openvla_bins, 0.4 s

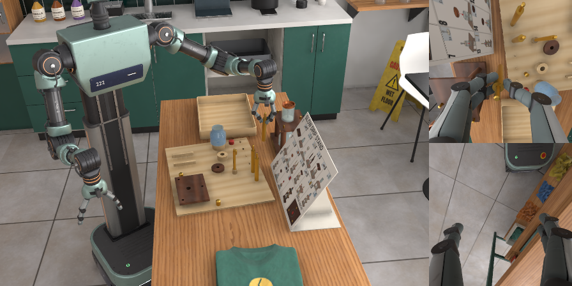R -416 253 1671, 4 83 55, 82 -34 45, 126, tips 0 -75 146, 12 74 147, -12 74 147. L 211 -100 1959, 4 83 55, -100 3 3, 6, tips 0 12 144, 12 -12 146, -12 -12 146. Base. Camera 1230, -4 -83 -55

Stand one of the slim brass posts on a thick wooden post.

128 128 128 128 128 128 255 128 128 128 128 128 128 128 128 128 181 80 122 127 121 122 0 128 128 128 128 128 128 128 128 128 128 128 128
